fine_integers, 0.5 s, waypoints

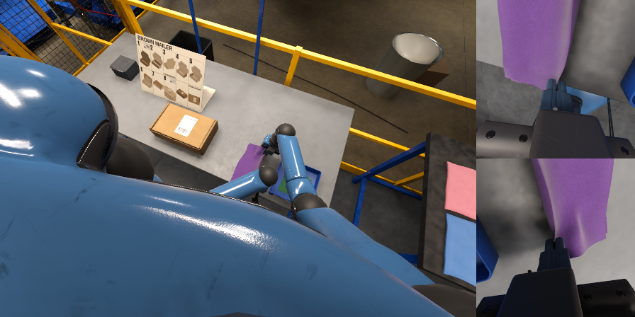R 512 64 44, 0 22 -98, 0 98 22, 2. L 314 64 44, 0 22 -98, 0 -98 -22, 2. Base. Camera 84 25 896, 36 17 -92, 42 -91 0
51183,6360,4425,-57,-31223,-3439,205,31355,6418,4434,-29178,16,49,231,0,0,0

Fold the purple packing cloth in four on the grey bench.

51147,4295,2336,-90,-31144,-3818,0,31378,4312,2393,-29035,14,-16,0,1,-4,-1
